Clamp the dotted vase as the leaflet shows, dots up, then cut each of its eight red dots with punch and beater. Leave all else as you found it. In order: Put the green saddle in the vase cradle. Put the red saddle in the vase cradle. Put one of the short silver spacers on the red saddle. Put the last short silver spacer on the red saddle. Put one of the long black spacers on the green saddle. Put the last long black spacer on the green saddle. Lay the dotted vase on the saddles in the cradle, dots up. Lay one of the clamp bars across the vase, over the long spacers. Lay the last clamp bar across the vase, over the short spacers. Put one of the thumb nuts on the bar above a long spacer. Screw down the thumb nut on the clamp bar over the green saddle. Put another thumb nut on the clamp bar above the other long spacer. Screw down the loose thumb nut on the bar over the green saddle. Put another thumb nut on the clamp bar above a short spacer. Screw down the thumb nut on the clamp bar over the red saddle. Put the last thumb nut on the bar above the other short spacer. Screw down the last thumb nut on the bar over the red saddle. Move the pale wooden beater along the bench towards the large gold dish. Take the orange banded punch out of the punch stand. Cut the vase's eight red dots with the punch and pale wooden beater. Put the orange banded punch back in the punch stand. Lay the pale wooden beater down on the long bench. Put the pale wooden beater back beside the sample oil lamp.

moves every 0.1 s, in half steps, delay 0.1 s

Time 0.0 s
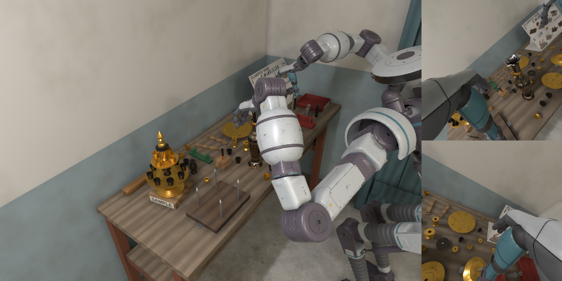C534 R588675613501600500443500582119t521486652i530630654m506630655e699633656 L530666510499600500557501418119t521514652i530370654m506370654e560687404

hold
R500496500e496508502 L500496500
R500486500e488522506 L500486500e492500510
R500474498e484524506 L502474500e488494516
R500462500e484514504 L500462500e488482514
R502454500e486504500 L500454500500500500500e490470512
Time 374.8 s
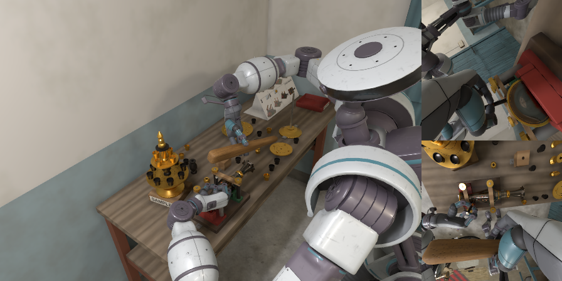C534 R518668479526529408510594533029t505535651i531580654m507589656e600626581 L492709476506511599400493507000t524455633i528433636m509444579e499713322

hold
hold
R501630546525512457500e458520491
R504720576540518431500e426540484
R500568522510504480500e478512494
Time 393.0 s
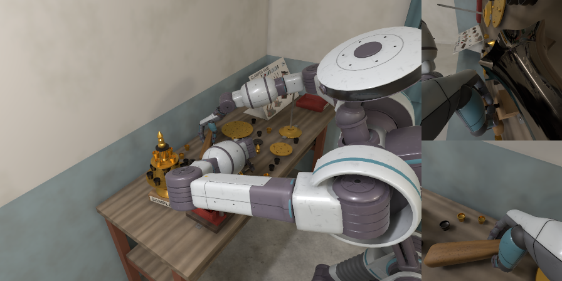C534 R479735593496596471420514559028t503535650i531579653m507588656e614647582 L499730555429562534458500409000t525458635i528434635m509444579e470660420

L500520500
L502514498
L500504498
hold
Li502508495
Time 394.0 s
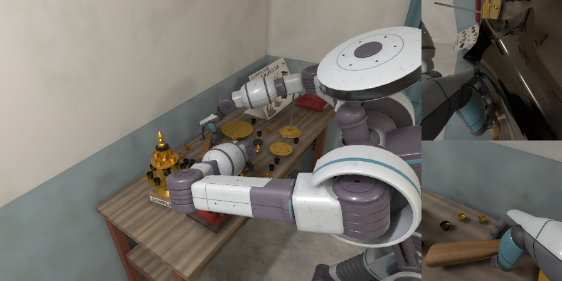C534 R479736594495594467420516558028t503535650i531579653m507588656e613648582 L498733555429562533458500409000t525457635i528433635m509444579e470663420

R500516502
hold
hold
hold
R500498498
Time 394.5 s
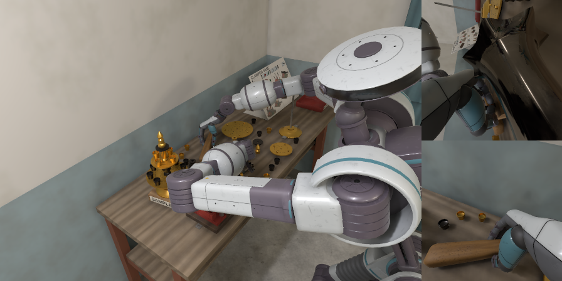C534 R479740594495593464420517557028t503535650i531579653m507588656e612650582 L498733555429562533458500409000t525457635i528433635m509444579e470662420

R500502498
R500506500
R500510500e496498500
R500510500e494498500
R500498500e500502500
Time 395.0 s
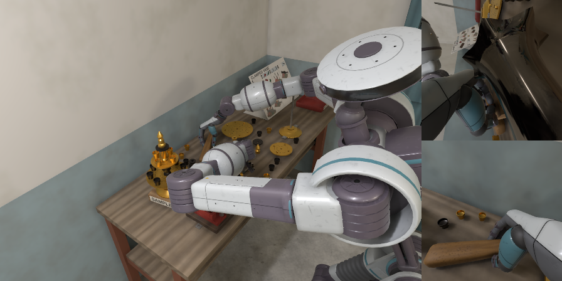C534 R479742594495593465420517557028t503535650i531579653m507588656e612650582 L498733555429562533458500409000t525457635i528433635m509444579e470663420

L500500500
hold
hold
hold
hold
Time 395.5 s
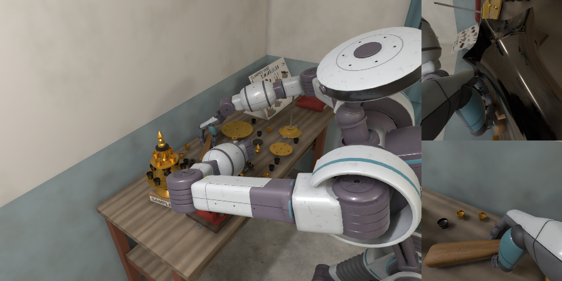C534 R479742594495593465420517557028t503535650i531579653m507588656e612650582 L498733555429562533458500409000t525457635i529433635m509444579e470663420

R500498498 Lt500494497i501507496
Lt500498499i500503499
Lt500501500i500499500
R500498500498500500500
Lt500502500i500499499
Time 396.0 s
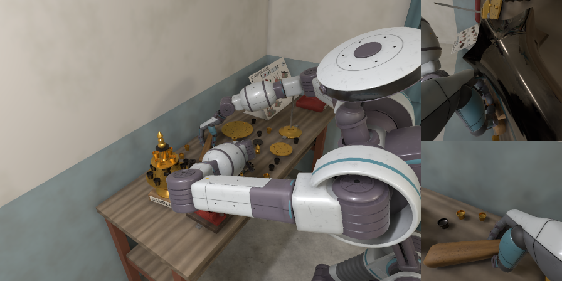C534 R479742594495593465420517557028t503535650i531579653m507588656e612650582 L498733555429562533458500409000t525457634i528433636m509444579e470663420

Lt500502500i500498500m500500501
Lt500503500i500496500
Lt500505499i499491500m500501506
Lt500508499i498489500m500500507
Lt500509499i498488500m500500507
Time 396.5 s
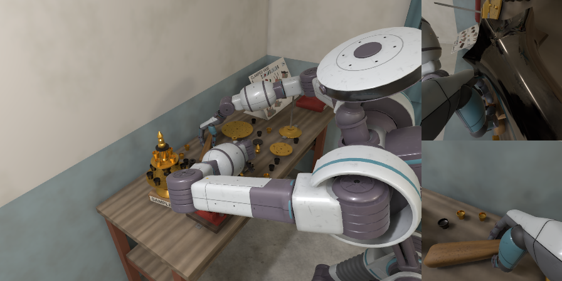C534 R479741594495593464420518557028t503535650i531579653m507588656e612651581 L498733555429562533458500409004t525461634i528428635m509444580e470663420

Lt500506500i498492500m500500507
Lt500502500m500501506
Lt499499500m500501505
R500498498504500500500 Lt500499500
R500500498508500500500t506516497i499491498m500492498 Lt500499500
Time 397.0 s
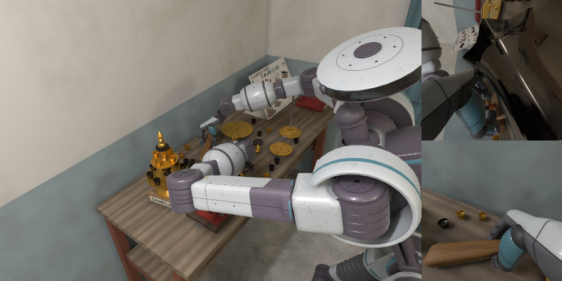C534 R479741594495593464420518557028t503535650i531579653m507588656e612651581 L498733555429562533458500409017t524468633i526416635m509446591e470663420

R500500498t502506499i500497499m500497499
Rt500499500i500501500m500501500
hold
Ri500501500m500501500
Rt501500500i500501500m500501500
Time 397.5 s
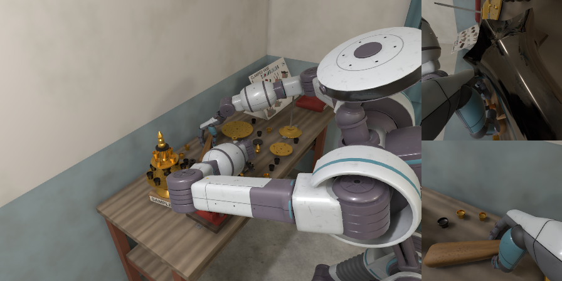C534 R479742594495594467420516558032t502532650i531580653m507589656e612650582 L498733555429562533458500409016t524467633i526416635m509446592e470663420

Rt501498500i500503500m500503500
Rt506493501i500507500m500506499
Rt514488503i499512501m499509499
Rt515488503i499513501m499509499
Rt512492502m499504500
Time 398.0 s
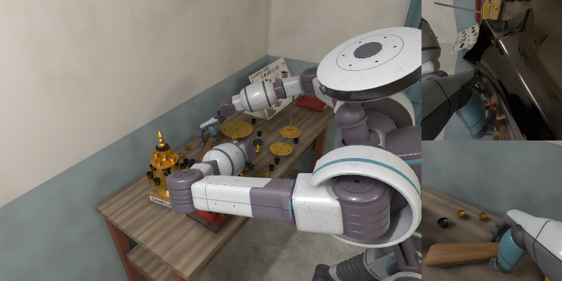C534 R479742594495594467420516558044t508526651i531587654m507595655e612650582 L498733555429562533458500409016t524467633i526416635m509446592e470663420

Rm499502500
Rt503499500i500502500
Rt502500500
R500498500 L502498500
R502480500 L514486494
R502460500498500500500t501498500i500502500m500501499 L530472485t500502500i500499500
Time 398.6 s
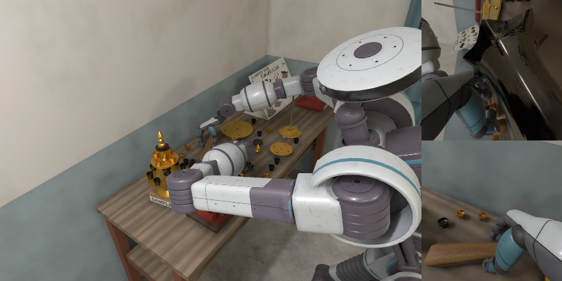C534 R479741594495594467420516558059t521519653i530597654m506599655e612650582 L499733555429562533458500409016t524467633i526416635m509446592e470663420

R500448502496496504500t501495500i500506500m500504500 L531458475498500498500t500505500i499495500
R500452502496490506500t500492500i500509500m500508500 L523450467496500496500t500509502i499492500e486462490
R502470504494484510500t500490500i500511500m500510500 L497442452492498492500t498510505i498490505e473440471
R504490504488478516500t500489500i500511500m500511500 L475440435488498486500t496511510i498491509e463426447
R504498510484476518500t500491500 L454442423484496480500t497507508i498495508e458420427
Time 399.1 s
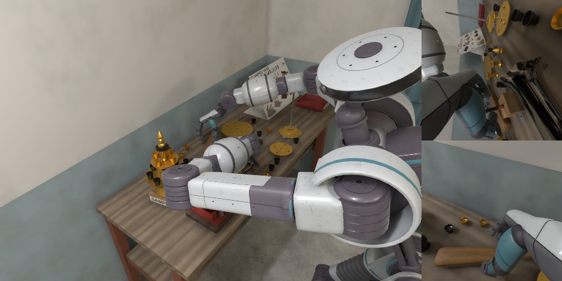C534 R479731594493593464416514552074t521512653i530605654m506606654e615648582 L504722547430564532458499409027t524475635i524409636m509446592e467655417

R504498514484476518500m500504500 L446446419481496476500t497503505i498496506e462418417
R504496516486476520500 L440450417481496472500t500501503e466418409
R506498514488476520500 L438454415483496470500e472424403
R506500514490476518500 L436462413483494468500e478432400
R504496514490478516500 L434464413483494468500t501501500e486436402
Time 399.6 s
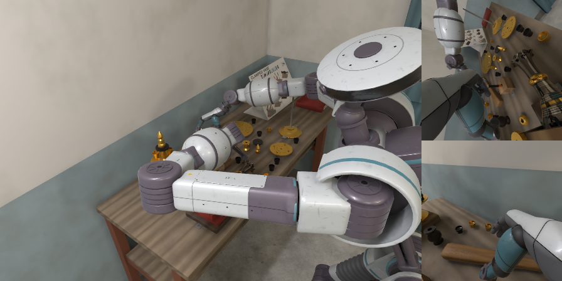C534 R480730596487586450405503530090t521503653i530613654m506614654e617656581 L491709526445581520459494409038t521482645i522401646m509446592e457635394

R504500512492484510500 L434472411485496466500e490450396
R502498510496490508500 L434476411487496466500e496462398
R500500504498494504500 L436482407489496468500e500476398
L438482405491496470500e504488398
L444490401491496470500
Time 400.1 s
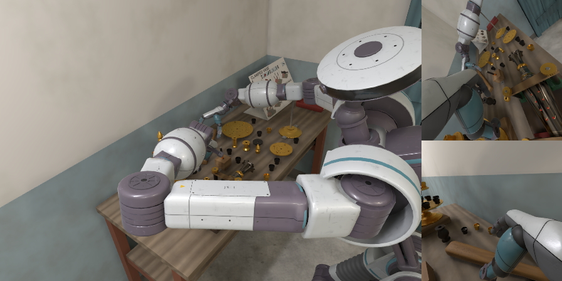C534 R481728599485582444402494517090t521503653i530613654m506614654e614661579 L476702502469595508460495408039t522483645i522401646m509446592e455623367

L446488401493496472500
L448490399493498474500e514520404
L450490399494498478500e518516408
L454488407496498480500e520516418
L458486415496498484500e520512428
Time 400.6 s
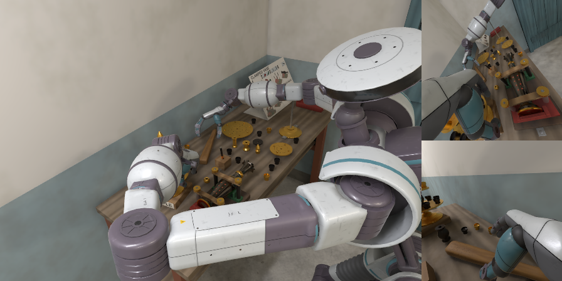C534 R481729599486582444402495517090t521503653i530613654m506614654e613662579 L463699475491600502462499408039t522483645i522401646m509446592e458627341

L467494433496500488500e517508446
L475494455
L486494478
L496500494498498498500
hold
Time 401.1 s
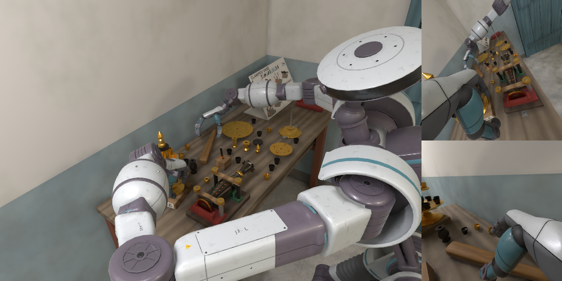C534 R481728599486582444402495517090t521503653i530613654m506614654e613661579 L456697460499600501462500408039t522483645i522401646m509446592e462629328

hold
hold
Rt500499500i498503500m500494499
Rt500494500i496508500m500474491
Rt501488500i494509500m501453470
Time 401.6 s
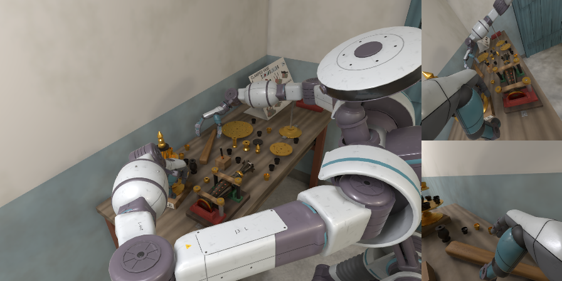C534 R481729599486582444402495517090t521502653i529614655m506610654e613661579 L456697460500600500463500407039t522483645i522401646m509446592e462629328

Rt501487499i494513498m502452451
Rt500490498i495509498m503467451
hold
Rt500497499m501496487
Ri500501500m500499495
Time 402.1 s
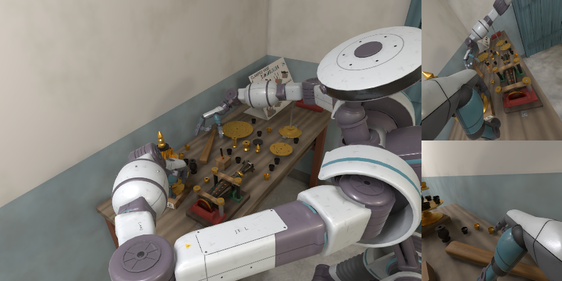C534 R481729599486582444402495517084t521488652i522629653m508555598e613661579 L456697460500600500463500407039t522483645i522401646m509446592e462629328

Rt500506502i500493502m500500497
Rt500511502i500488502
Rt500514502i500486502
Rt500513500i500488500
Rt500510500i500489500
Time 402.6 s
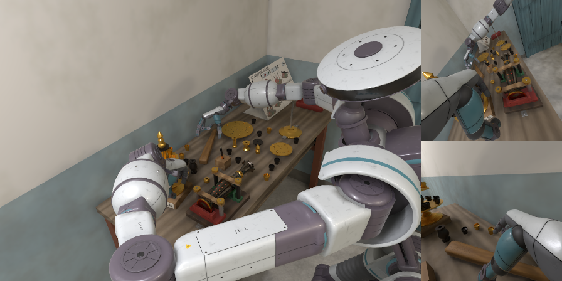C534 R481729599486582444402495517066t522498654i522616655m508555593e613661579 L456697460500600500463500407039t522483645i522401646m509446592e462629328

Rt500509500i500489500
Rt500509500i500489500
Rt500510500i500489500
Rt500509500i500489500
Rt500509500i500495500
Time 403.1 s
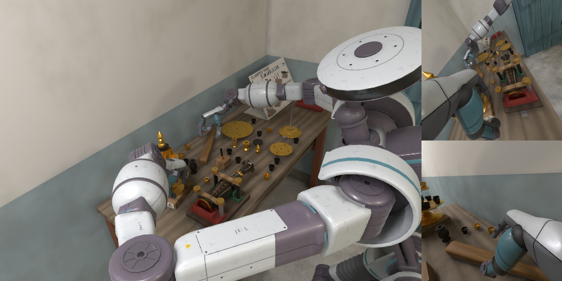C534 R481729599486582444402495517043t522513654i522599655m508554593e613661579 L456697460500600500463500407039t522483645i522401646m509446592e462629328

Rt500509500i500495500
Rt500499500
Rt500506499i501489499m500500498
Rt500500499i500498500m500500501
Rt500505500m500500501
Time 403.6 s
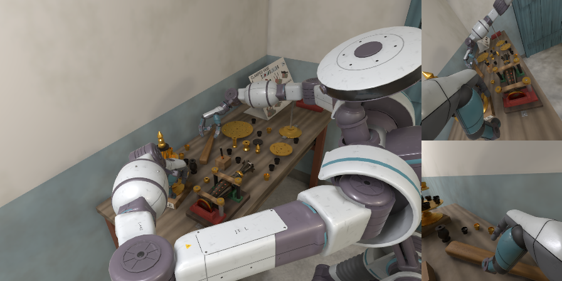C534 R481729599486582444402495517030t521521653i522589654m508554592e613661579 L456697460500600500463500407039t522483645i522401646m509446592e462629328

Rt500505500i500498500m500500501
Rt500500501i500501500
Rt499500500
R500502500t500499500
R504518502500502500500t500501500
R508538504500504498500
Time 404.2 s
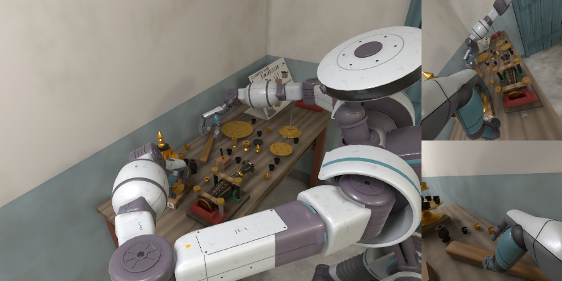C534 R481729599486582444402495517028t521524654i522590655m509554593e613662579 L456697460500600500463500407039t522483645i522401646m509446592e462629328

R508550506500504498500
R504548504502504500500
R502542500
R500532498e492510498
R500520500 L500500498
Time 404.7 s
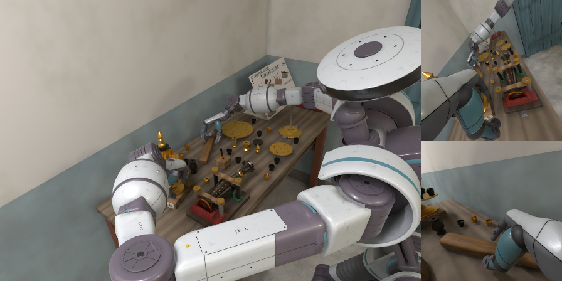C534 R482740600485582445402495520027t521525654i522591655m509554593e613666578 L456697460500600500463500407039t522483645i522401646m509446592e462629328

R500508502500500500500
hold
hold
hold
R500502500
R500504500
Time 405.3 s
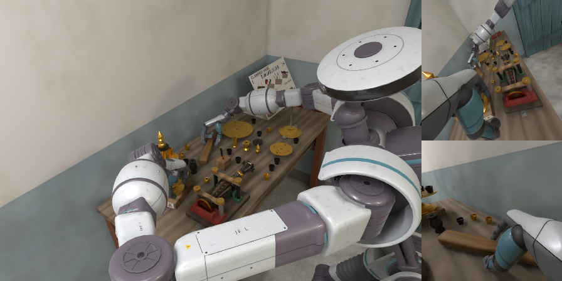C534 R482742600485582445402495520027t521525654i522591655m509554593e612667578 L456697460500600500463500407039t522483645i522401646m509446592e462629328

R500506500
R500506500
R500506500
R500508500
R500500500
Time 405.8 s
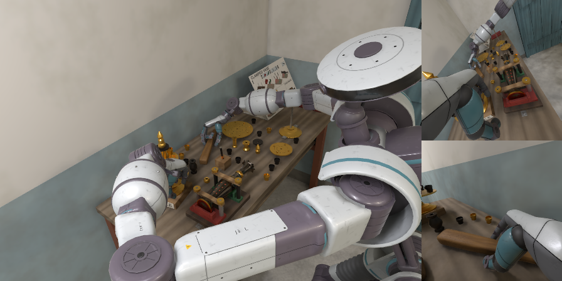C534 R482743600485582445402495520027t522525654i522591655m509554593e612668578 L456697460500600500463500407039t522483645i522401646m509446592e462629328

hold
hold
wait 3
Rt500502500i500499500
Rt499506500i500495500
hold
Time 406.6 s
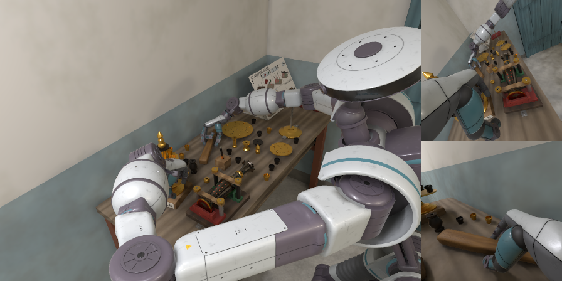C534 R482743600485582445402495520027t522525654i522591655m509554593e612668578 L456697460500600500463500407039t522483645i522401646m509446592e462629328

R498500498t499505500i500495500
Rt500505500i499500500
Rt500505500i500501500
Rt500501500i500499500
Rt501509498i502489498m500500498
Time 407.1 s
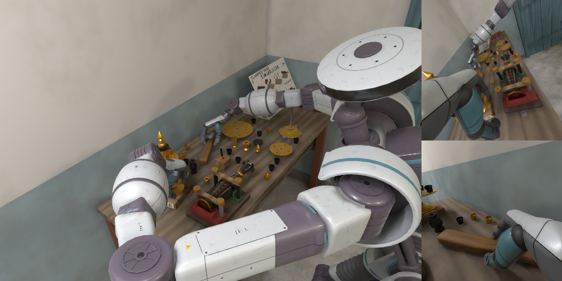C534 R482743599485582445402495520018t521532654i522588655m509554593e612668578 L456697460500600500463500407039t522483645i522401646m509446592e462629328

Rt501518495i503479495m500499496
Rt502525492i504474493
Rm500500496
Rt503525492i504474493m500500496
Rm500500496
